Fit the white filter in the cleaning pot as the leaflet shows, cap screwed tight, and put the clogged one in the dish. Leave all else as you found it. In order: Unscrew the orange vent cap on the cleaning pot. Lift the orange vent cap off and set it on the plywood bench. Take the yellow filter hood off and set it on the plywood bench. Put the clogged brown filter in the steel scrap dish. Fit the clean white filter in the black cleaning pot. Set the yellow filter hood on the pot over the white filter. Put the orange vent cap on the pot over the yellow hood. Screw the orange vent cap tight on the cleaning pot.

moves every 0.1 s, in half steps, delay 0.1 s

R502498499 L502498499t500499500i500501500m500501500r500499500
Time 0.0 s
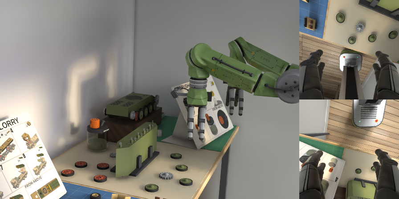C513 R592603667500600500493500400126t518426647i518574647m482574647r482426647e660561638 L543603587500600500507500600126t518574647i518426647m482426647r482574647e612556557

R495496491500498500500t500506500i500494500m500494500r500506500 L510500497t500494500i500506500m500506500r500494500
R487494481500492500500t500512500i500489500m500489500r500511500 L524504498500498500500t500488500i500512500m500512500r500488500
R470490465500486500500t500511500i500489500m500489500r500511500 L543508497500496500500t500489500i500511500m500511500r500489500
R455484446500480500500t500509499i500490499m500490499r500510499 L559512495500494500500t500491500i500511500m500511500r500489500
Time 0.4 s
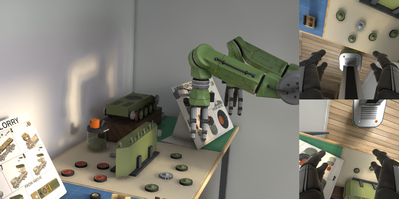C513 R590602664500600500497500400113t518435647i518565647m482565647r482435647e659561638 L546604586500600500506500600113t518564647i518436647m482436647r482564647e614557556

R443480432500474500500t500506500i500489500m500489500r500511500 L562512494500494500500t500494500i500511500m500511500r500489500
R434478422501470502500t500505500i500489500m500489500r500511500e449478503 L556512493500494500500t500495500i500511500m500511500r500489500e527512491
R431478421499470502500t500505500i500488500m500488500r500512500 L538508496t500495500i500511500m500511500r500489500
R431476421499470502500t500507500i500489500m500489500r500511500 L522506498500498500500t500493500i500511500m500511500r500489500
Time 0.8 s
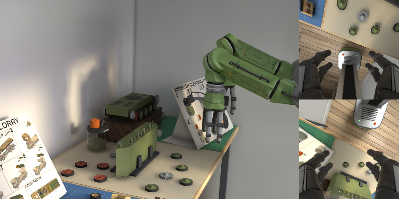C513 R576598649501600501516501401092t518444647i518552647m482552647r482448647e651558639 L558606585500600500502500600091t518556647i518449647m482449647r482551647e625561553

R440480431498474501500t500508500i500489500m500489500r500511500 L510504499t500492500i500511500m500511500r500489500
R453484446498480501500t500508500i500488500m500488500r500512500 L504500499t500492500i500511500m500511500r500489500
R468488465499486502500t500509500i500488500m500488500r500512500 Lt500491500i500505500m500505500r500495500
R485492481499492502500t500509500i500489500m500489500r500511500 Lt500491500i500505500m500505500r500495500
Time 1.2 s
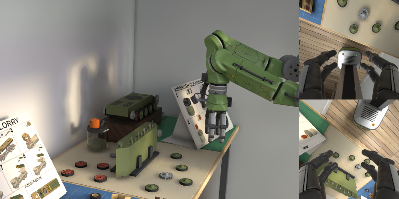C513 R564595636501600501533500406068t518454647i518538647m482538647r482462647e638554638 L559607585500600500501500600069t518546647i518462647m482462647r482538647e627562552

R498496492499496502500t500509500i500495500m500495500r500505500 Lt500492500i500504500m500504500r500496500
Rt500511500i500497500m500497500r500503500 Lt500499499i500504499m500504499r500496499
R502498499t500502500i500496499m500496499r500504499 Lt500497499i500507499m500507499r500493499
Rt500502500i500493499m500493499r500507499 Lt500499500i500501500m500501500r500499500
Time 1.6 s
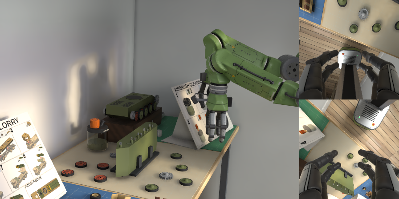C513 R563594635500600500536500407048t518466647i518530647m482530647r482470647e636554637 L560607585500600500501500600057t518539646i518466646m482466646r482534646e627562552

Rt500504500i500499500m500499500r500501500 Lt500495500i500504500m500504500r500496500
Ri500498500m500498500r500502500 Lt500500501i500498500m500498500r500502500 B502499499
Rt500505499i500497499m500497499r500503499 Lt500498500 B507498498
Rt500502500i500502500m500502500r500498500 Li500497500m500497500r500503500 B513496496
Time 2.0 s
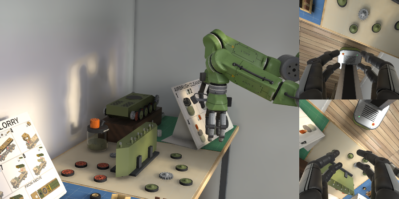C513 R562594635500600500536500407040t518470647i518526646m482526646r482474646e636554637 L559607586500600500502500600052t518536647i518468646m482468646r482532646e627562552

B520494494
Ri500504501m500504501r500496501 B527492491
B533490489
B538489488
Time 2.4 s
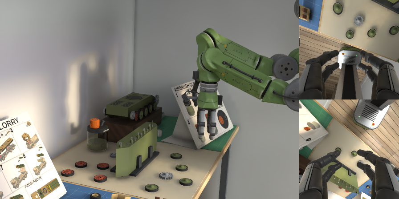C513 R554594641500600500533500406041t518471647i518528647m482528647r482472647e629554641 L550607591499600500504500600052t518535647i518466646m482466646r482534646e618562556

B543487486
B547486485
B551484484
B554483483
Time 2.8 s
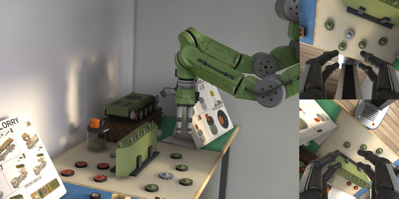C513 R538594653500600500529500404042t518471647i518529647m482529647r482471647e614554650 L531607604500600500508500600052t518535647i518466646m482466646r482534646e599562565

B556483482
B557483481
B557482481
B557482481
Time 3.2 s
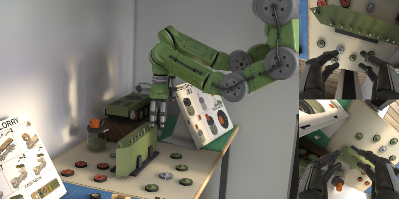C513 R518594671500600500524500403042t518471647i518529647m482529647r482471647e594554662 L509607622500600500513500599052t518535647i518466646m482466646r482534646e575562579

B556483482
B554484483
B551484484
B547485484
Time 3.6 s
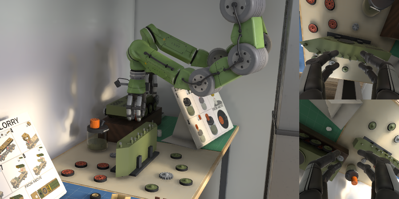C513 R499594688500600500519500402042t518471647i518529647m482529647r482471647e575554676 L488607640500600500519500598052t518535647i518466646m482466646r482534646e551562593

B543487486
B539489487
B534490489
B527492491
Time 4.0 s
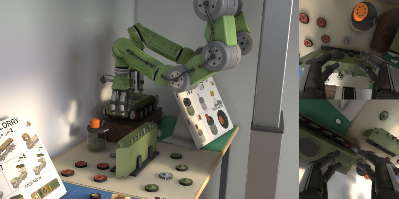C513 R486594703500600500515500401042t518471647i518529647m482529647r482471647e560554688 L472607655500600500523500597052t518535647i518466646m482466646r482534646e533562606

B521494494
B514496496
B508497497
hold
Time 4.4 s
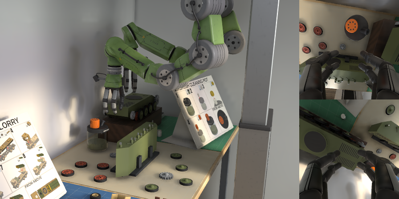C513 R480595709500600500513500401042t518471647i518529647m482529647r482471647e553554694 L465607661500600500524500597052t518535647i518466646m482466646r482534646e524562613

hold
hold
hold
hold
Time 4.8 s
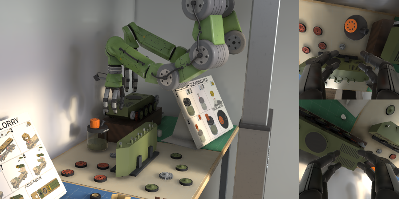C513 R480594709500600500513500401042t518471647i518529647m482529647r482471647e553554694 L466607662500600500525500597052t518535647i518466646m482466646r482534646e524562613

hold
hold
hold
hold
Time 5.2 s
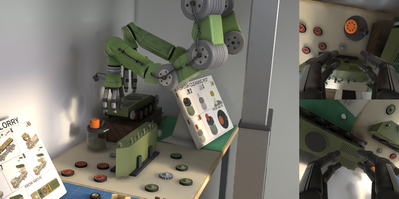C513 R480594709500600500513500401042t518471647i518529647m482529647r482471647e552554694 L465607662500600500525500597052t518535647i518466646m482466646r482534646e523562613

E500502
E500519
E500549
E500581
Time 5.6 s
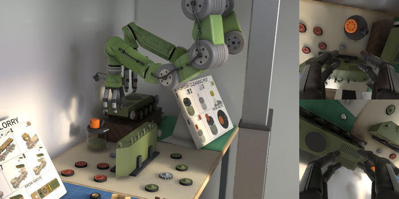C513 R480594709500600500513500401042t518471647i518529647m482529647r482471647e552554694 L466607662500600500525500597052t518535647i518466646m482466646r482534646e524562613

E500601
E500601
E500581
hold
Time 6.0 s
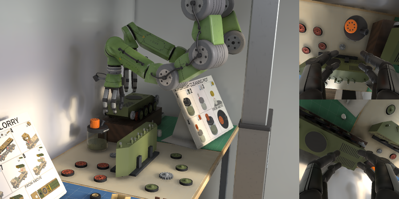C513 R480594709500600500513500401042t518471647i518529647m482529647r482471647e552554694 L466607662500600500525500597052t518535647i518466646m482466646r482534646e524562613

hold
hold
hold
hold
